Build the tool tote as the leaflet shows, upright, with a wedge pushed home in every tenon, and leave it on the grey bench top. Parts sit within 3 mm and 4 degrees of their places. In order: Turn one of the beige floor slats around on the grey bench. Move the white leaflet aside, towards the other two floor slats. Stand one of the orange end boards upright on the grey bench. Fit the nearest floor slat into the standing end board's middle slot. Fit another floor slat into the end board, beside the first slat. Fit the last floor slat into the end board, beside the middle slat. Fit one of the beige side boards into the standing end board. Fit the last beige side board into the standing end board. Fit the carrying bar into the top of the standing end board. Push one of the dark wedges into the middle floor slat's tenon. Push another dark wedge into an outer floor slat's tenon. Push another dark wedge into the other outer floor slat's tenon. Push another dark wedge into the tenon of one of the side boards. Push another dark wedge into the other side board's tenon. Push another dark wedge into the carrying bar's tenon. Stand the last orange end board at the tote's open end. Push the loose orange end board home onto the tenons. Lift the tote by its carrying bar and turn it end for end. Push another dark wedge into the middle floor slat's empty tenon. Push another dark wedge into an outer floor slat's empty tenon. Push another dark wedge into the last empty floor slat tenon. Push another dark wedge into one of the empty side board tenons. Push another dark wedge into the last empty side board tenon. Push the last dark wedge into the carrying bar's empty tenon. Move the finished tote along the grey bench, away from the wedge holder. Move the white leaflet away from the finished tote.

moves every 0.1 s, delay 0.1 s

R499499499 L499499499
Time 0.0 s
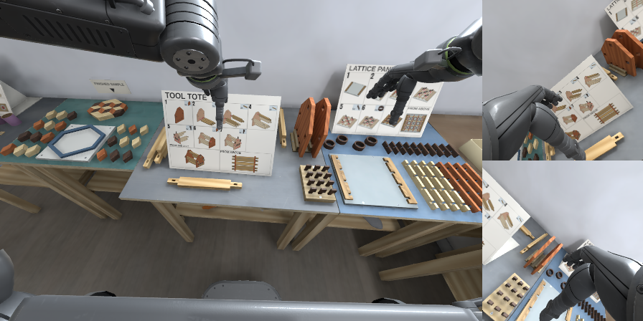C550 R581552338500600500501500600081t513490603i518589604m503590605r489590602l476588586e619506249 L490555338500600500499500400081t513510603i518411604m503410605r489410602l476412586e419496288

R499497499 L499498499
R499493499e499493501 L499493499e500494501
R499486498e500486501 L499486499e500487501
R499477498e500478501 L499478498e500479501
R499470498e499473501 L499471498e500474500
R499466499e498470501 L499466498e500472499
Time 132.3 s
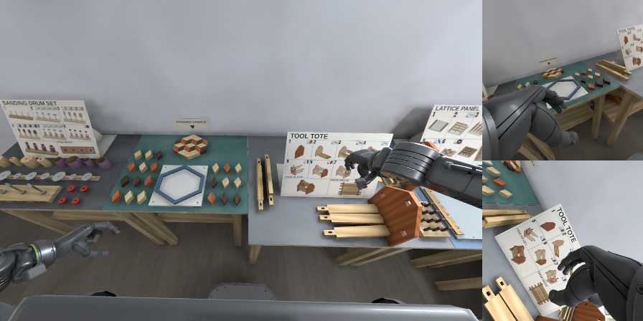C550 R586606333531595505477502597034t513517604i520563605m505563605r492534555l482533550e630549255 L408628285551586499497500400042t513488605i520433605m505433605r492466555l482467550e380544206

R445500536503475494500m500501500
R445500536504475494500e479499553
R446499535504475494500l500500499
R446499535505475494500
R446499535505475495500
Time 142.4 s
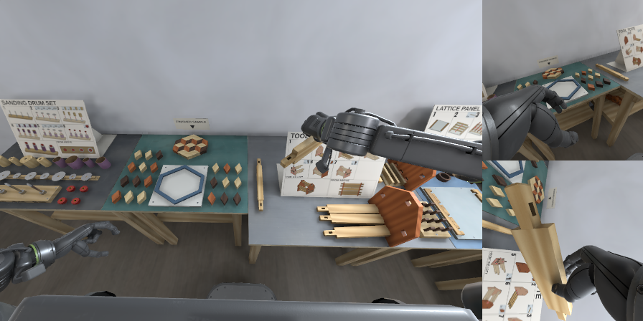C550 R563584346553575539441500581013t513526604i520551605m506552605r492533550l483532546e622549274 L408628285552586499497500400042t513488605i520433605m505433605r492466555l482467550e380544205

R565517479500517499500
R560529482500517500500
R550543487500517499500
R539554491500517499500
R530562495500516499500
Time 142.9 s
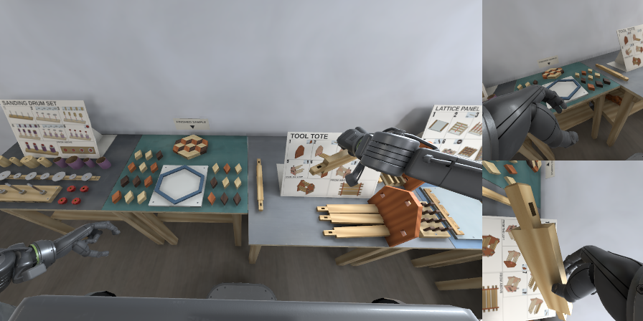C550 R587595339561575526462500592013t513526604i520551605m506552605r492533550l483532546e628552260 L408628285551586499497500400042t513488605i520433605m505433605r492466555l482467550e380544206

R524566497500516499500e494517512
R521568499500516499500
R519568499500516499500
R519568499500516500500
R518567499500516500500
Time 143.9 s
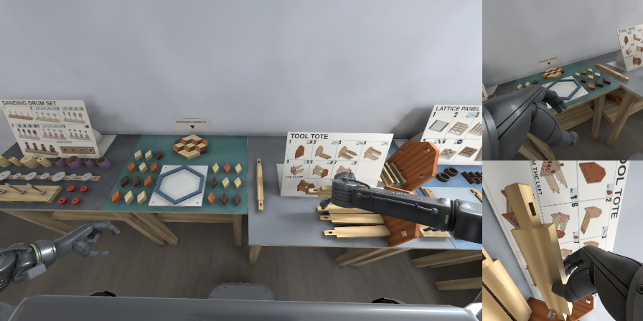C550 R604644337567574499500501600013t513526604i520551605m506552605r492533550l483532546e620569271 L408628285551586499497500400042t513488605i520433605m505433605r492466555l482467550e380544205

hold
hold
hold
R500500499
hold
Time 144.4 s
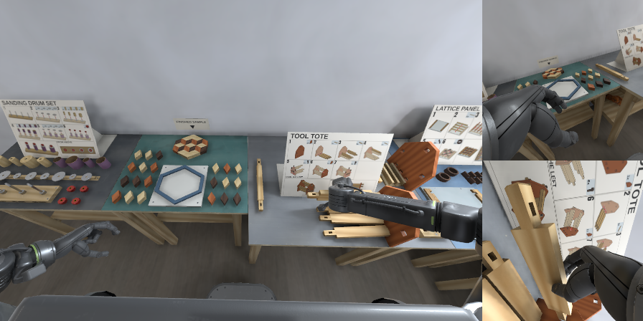C550 R605651337567574499501500600013t513526604i520551605m506552605r492533550l483532546e619571272 L408628285551586499497500400042t513488605i520433605m505433605r492466555l482467550e380544205

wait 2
R504500499501499500500
R508501499503499500500
R510501499
R510500499502499500500
R509499499
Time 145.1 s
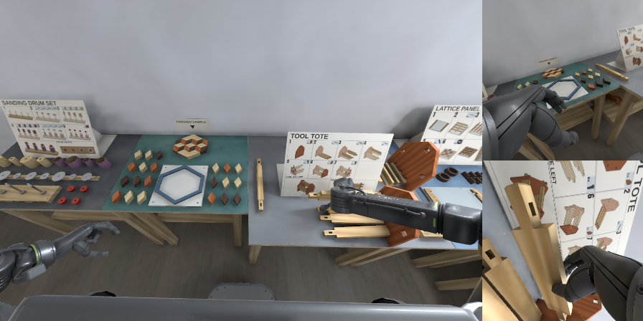C550 R607651338567574501500498600013t513526604i520551605m506552605r492533550l483532546e619571271 L408628285551586499497500400042t513488605i520433605m505433605r492466555l482467550e380544205

R508499499
R507499499
R507499499
hold
hold
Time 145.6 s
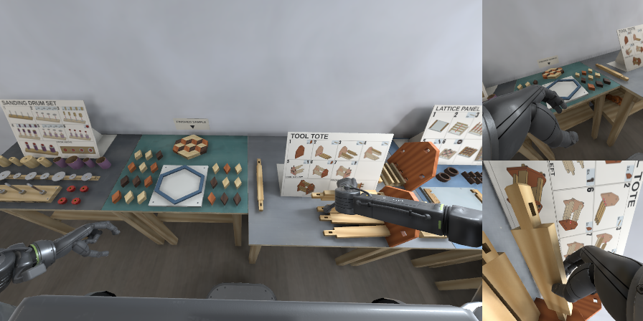C550 R610651338567574502500498600013t513526604i520551605m506552605r492533550l483532546e620571270 L408628285551586499497500400042t513488605i520433605m505433605r492466555l482467550e380544206

hold
hold
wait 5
R505499498
R511499498
R516499498
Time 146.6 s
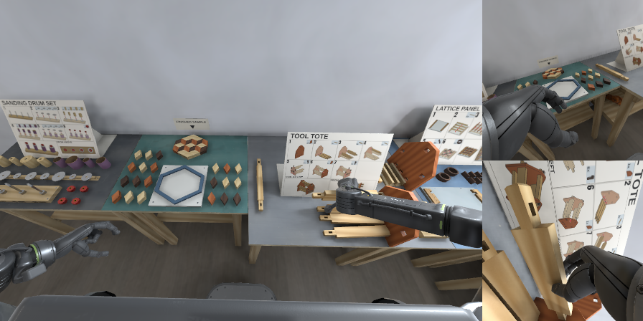C550 R611651338567574502500498600013t513526604i520551605m506552605r492533550l483532546e621570269 L408628285551586499497500400042t513488605i520433605m505433605r492466555l482467550e380544206

R518498498
R519498498
R518498498
R513499498
hold
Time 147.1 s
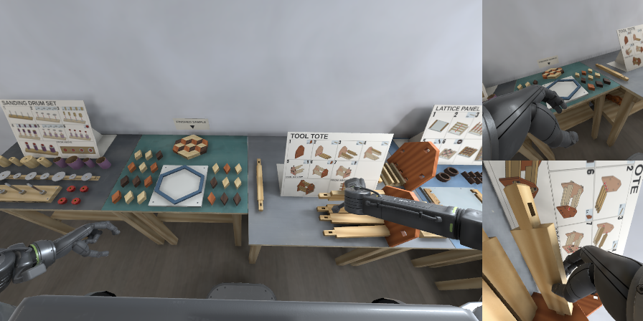C550 R618651337567574502500498600013t513526604i520551605m506552605r492533550l483532546e622569266 L408628285551586499497500400042t513488605i520433605m505433605r492466555l482467550e380544206

hold
R500499499
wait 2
R500500500501501499500
R500502500501502498500
R500503500501502497500
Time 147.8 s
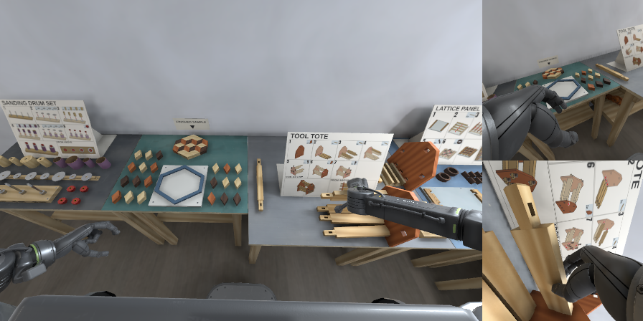C550 R619651338568574502500497600013t513526604i520551605m506552605r492533550l483532546e623569266 L408628285551586499497500400042t513488605i520433605m505433605r492466555l482467550e380544206

R499503500500501496500
R499503500500500496500
R498504499500500496500
R498504499500500496500
R498504499500500496500
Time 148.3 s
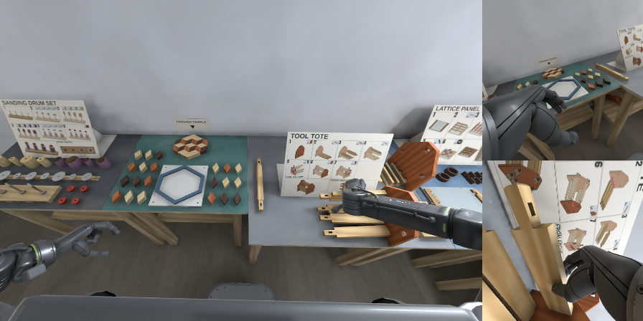C550 R619653338572570501501497600013t513526604i520551605m506552605r492533550l483532546e621571269 L408628285551586499497500400042t513488605i520433605m505433605r492466555l482467550e380544206

R498503499500500497500
hold
hold
R501500499
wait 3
Rt501513496i499493498m499494498l499500500
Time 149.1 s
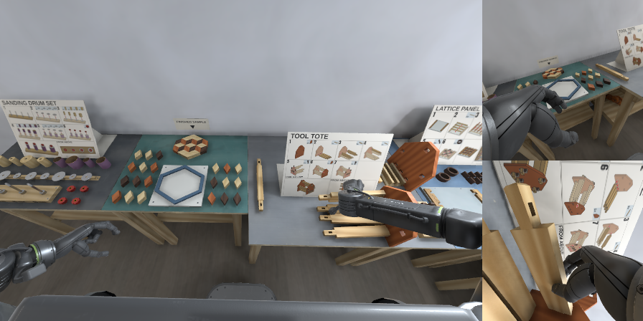C550 R618653338574568501501497600013t513526604i520551605m506552605r492533550l483532546e620572270 L408628285551586499497500400042t513488605i520433605m505433605r492466555l482467550e380544206

Rt499500500i500499500m500499500l500500501
Rt500499500i500501500m500501500l501500500
Rt500499500i500502500m500502500l501500500
Rt500499500i500502500m500502500
Rt500498500i500503500m500503500
Rt500493500i500507500m500507500r500500502l500500501
Rt500494500l500500502
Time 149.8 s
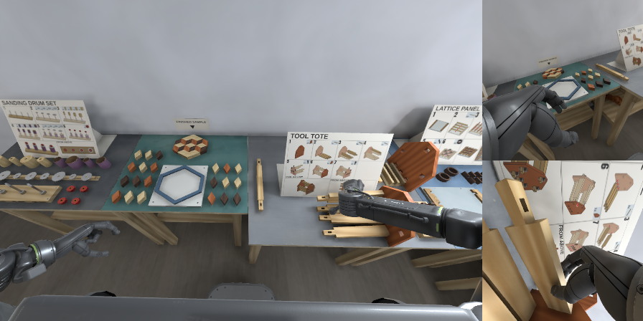C550 R618654338574568501501497600020t513523604i520555606m506555605r492533550l483532546e620572269 L408628285551586499497500400042t513488605i520433605m505433605r492466555l482467550e380544206

Rt500496500r500501504
hold
Rm499500500r500501503l500500501
Rr500500502
hold
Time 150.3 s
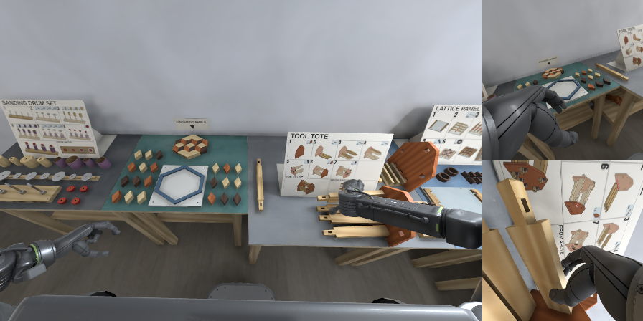C550 R618654338574568501501497600031t513517604i520561606m505561605r492534555l482532548e620572269 L408628285551586499497500400042t513488605i520433605m505433605r492466555l482467550e380544206

Rl500501501
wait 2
R500490499l500500501
R500480499l500500501e507487496
R501468497501499501500e512480489
R501461495502497503500e516475482
R503455489504494508500e521470467
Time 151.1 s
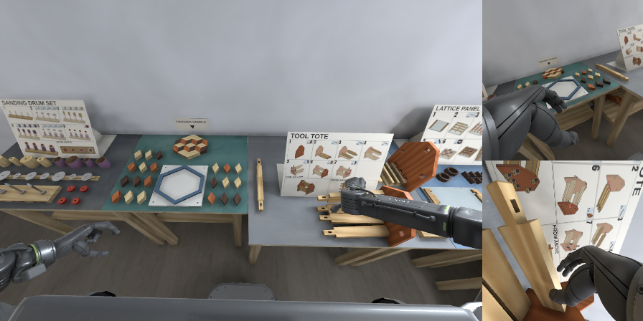C550 R618648338573568502501497600031t513517604i520561606m505561605r492534555l482532550e621569268 L408628285551586499497500400042t513488605i520433605m505433605r492466555l482467550e380544205

R504452484506490513500e524464453
R504449481507488517500
R505448479507487519500
R505448478507486520500
R505448477507485520500
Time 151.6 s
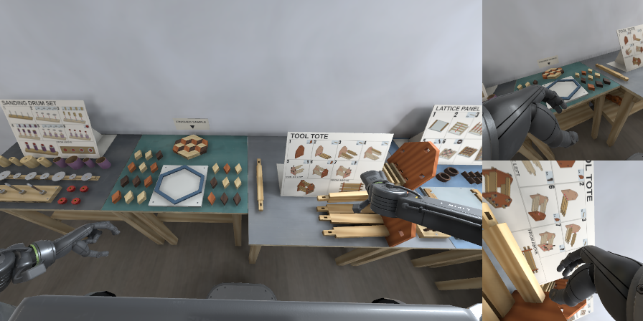C550 R619628332557580517488488599031t513517604i520561606m505561605r492534555l482532550e631552245 L408628285551586499497500400042t513488605i520433605m505433605r492466555l482467550e380544206

R504448477507485520500
R505448477506485520500
R505450475505486521500
R506452473505486521500
R507461468505486521500
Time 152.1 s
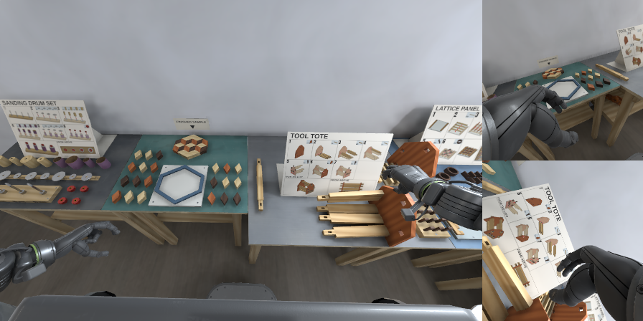C550 R620610324532590531475477594031t513517604i520561606m505561605r492534555l482532550e631541225 L408628285551586499497500400042t513488605i520433605m505433605r492466555l482467550e380544206

R508473463505486520500
R508491459504485520500
R509506457503486520500
R508514460502487518500
R507515467501490515500
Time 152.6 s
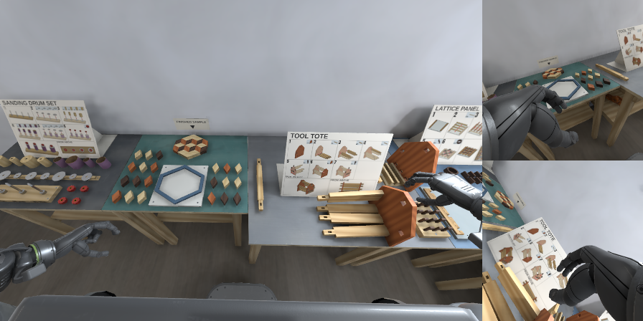C550 R622601310499592539465463586031t513517604i520561606m505561605r492534555l482532550e626523217 L408628285551586499497500400042t513488605i520433605m505433605r492466555l482467550e380544206

R505511478500493510500
R502507488
hold
hold
hold
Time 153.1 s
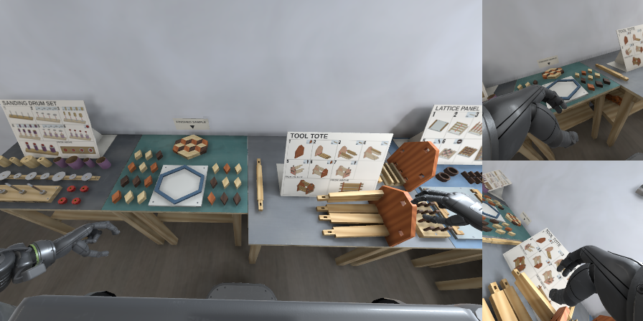C550 R623606301483591539463458583031t513517604i520561606m505561605r492534555l482532550e625522219 L408628285551586499497500400042t513488605i520433605m505433605r492466555l482467550e380544206

hold
hold
hold
R501500501
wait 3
R500500500
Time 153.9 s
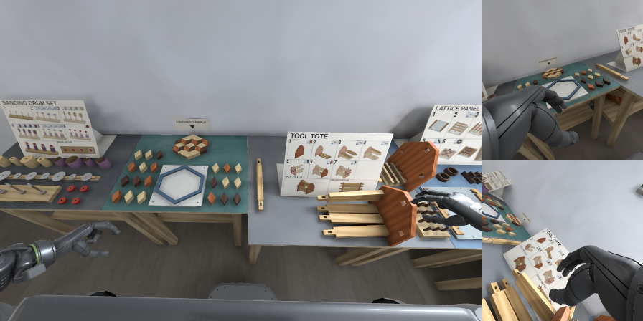C550 R623606301483591538463458583031t513517604i520561606m505561605r492534555l482532550e626522219 L408628285551586499497500400042t513488605i520433605m505433605r492466555l482467550e380544206

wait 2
B500499500
B500495500
B501490500
B502485500
B502480500
B502475500
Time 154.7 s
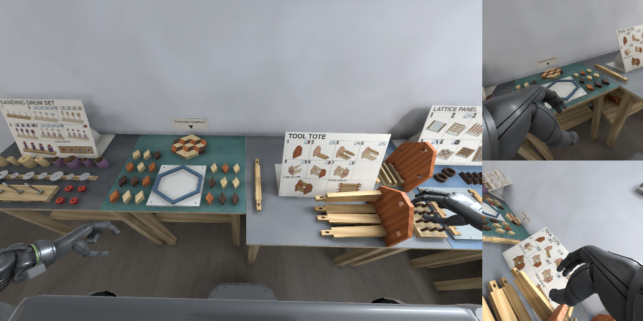C550 R623605301483591539463458583031t513517604i520561606m505561605r492534555l482532550e627522219 L409628285552586499497500400042t513488605i520433605m505433605r492466555l482467550e381544206

B503470500
B504465500
B504461500
B504457500
B504453500
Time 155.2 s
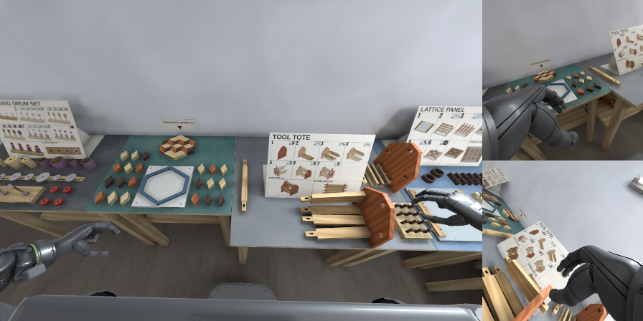C550 R623606301483591539463458583031t513517604i520561606m505561605r492534555l482532550e626522219 L409628285552586499497500400042t513488605i520433605m505433605r492466555l482467550e381544206

B505449500
B505445500
B506442501
B506440501
B506438500
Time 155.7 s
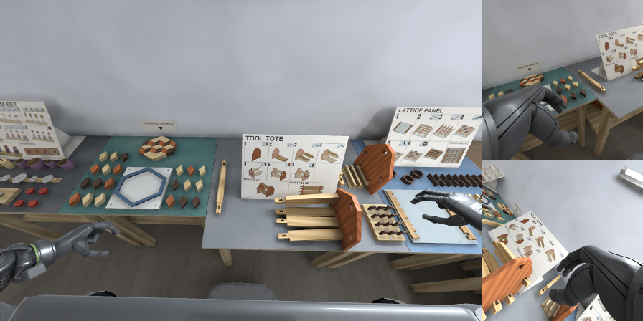C550 R623606301483591539463458583031t513517604i520561606m505561605r492534555l482532550e629522219 L408628285551586499497500400042t513488605i520433605m505433605r492466555l482467550e384544206

B506436500
B506434500
B506433500
B507432500
B507432500
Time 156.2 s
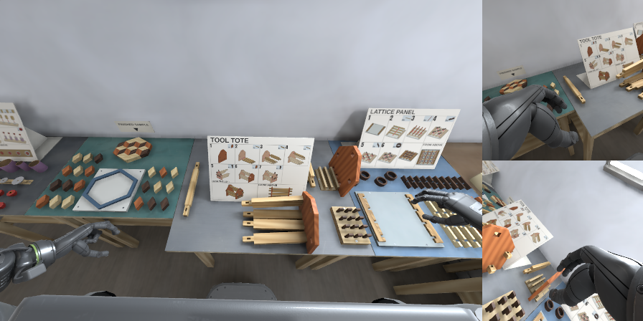C550 R623606301483591538463458583031t513517604i520561606m505561605r492534555l482532550e626522219 L408628285551586499497500400042t513488605i520433605m505433605r492466555l482467550e380544206

B507432500
B506432500
B506433500
B506434500
B507436501
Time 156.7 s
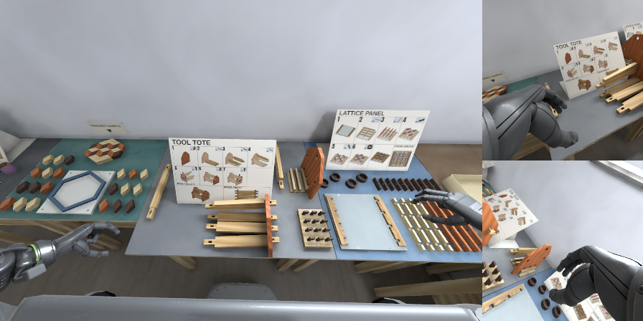C550 R623606301483591538463458583031t513517604i520561606m505561605r492534555l482532550e629522219 L408628285551586499497500400042t513488605i520433605m505433605r492466555l482467550e383544206

B506438501
B506440500
B505443500
B505446500
B505449500
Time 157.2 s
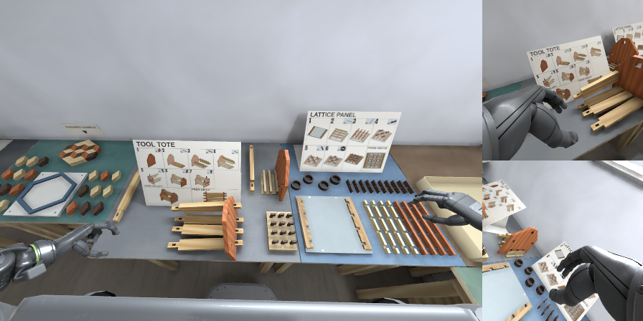C550 R623606301483591538463458583031t513517604i520561606m505561605r492534555l482532550e625522219 L408628285551586499497500400042t513488605i520433605m505433605r492466555l482467550e380544206

B505453500
B504457500
B504461500
B503466500
B503471500
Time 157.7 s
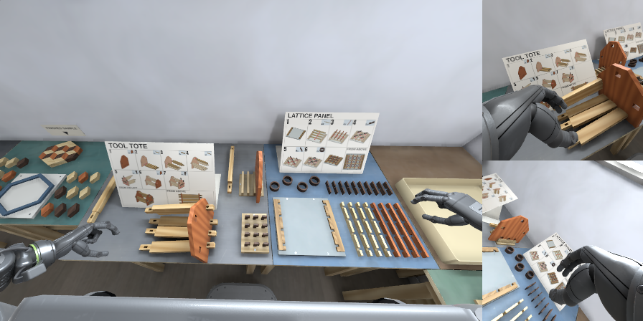C550 R623606301483591538463458583031t513517604i520561606m505561605r492534555l482532550e627522219 L408628285551586499497500400042t513488605i520433605m505433605r492466555l482467550e381544206

B502475500
B502480500
B501485500
B501491500
B501496500
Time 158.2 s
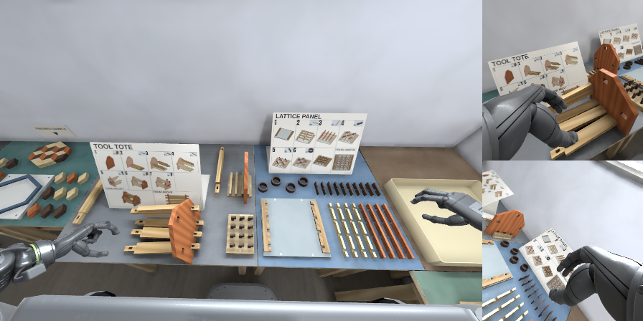C550 R623606301483591538463458583031t513517604i520561606m505561605r492534555l482532550e625522219 L408628285551586499497500400042t513488605i520433605m505433605r492466555l482467550e379544206

hold
hold
hold
hold
hold
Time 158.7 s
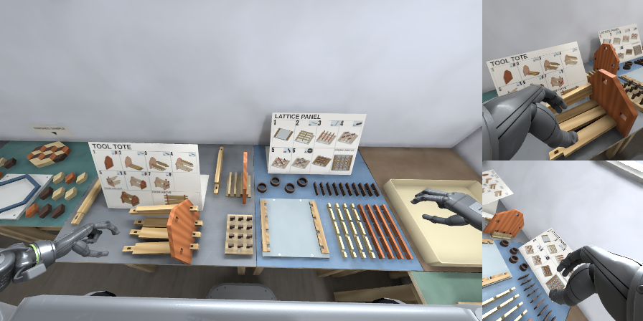C550 R623606301483591538463458583031t513517604i520561606m505561605r492534555l482532550e626522219 L408628285551586499497500400042t513488605i520433605m505433605r492466555l482467550e380544206

R501501500 L501501500
R500507500e500507500 L500507500e500507500
R499515500e500516500 L499516500e500516500
R499525500e500525500 L499525500e500524500
R499531500e501530501 L499531500e500530501
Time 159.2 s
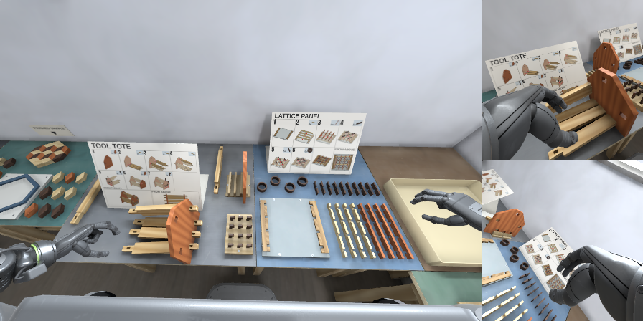C550 R623606301483591538463458583031t513517604i520561606m505561605r492534555l482532550e626523219 L408628285551586499497500400042t513488605i520433605m505433605r492466555l482467550e380544206

R500533500e501532501 L500533500e499531501
R500532500e501531501 L500532500e500531501
R500527500e500527499 L500527500e500527499
R500518500e498520498 L500519499e501521498
hold
